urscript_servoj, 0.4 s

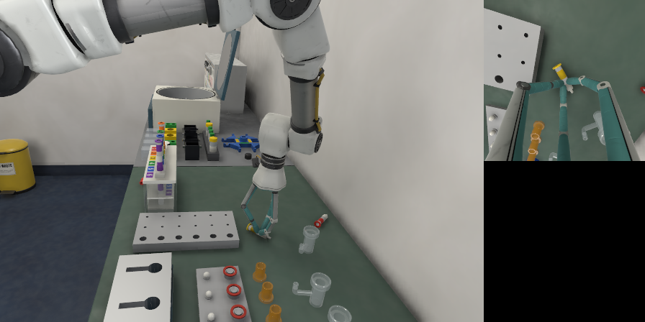R joints 10 111 -72 91 -49 33 -114, 225 -661 22, 3 3 -100, -26 -97 -3, 4, tips 0 -7 198, 12 5 199, -6 1 198. Torso joints 399. Base. Camera -460 -444 541, 89 -19 -40, -18 -98 8
servoj([0.1804, 1.9427, -1.2585, 1.5969, -0.8495, 0.5750, -1.9864])
rq_move(249)
set_thumb([0.000, -0.007, 0.198])
set_index([0.012, 0.005, 0.199])
set_middle([-0.006, 0.001, 0.198])
set_torso([0.399])
set_base([0.000, 0.000, 0.0000])

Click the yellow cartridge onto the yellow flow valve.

servoj([0.1825, 1.9459, -1.2617, 1.5963, -0.8471, 0.5781, -1.9897])
rq_move(238)
set_thumb([0.000, -0.014, 0.199])
set_index([0.012, 0.007, 0.199])
set_middle([-0.012, 0.007, 0.199])
set_base([0.000, 0.000, -0.0001])
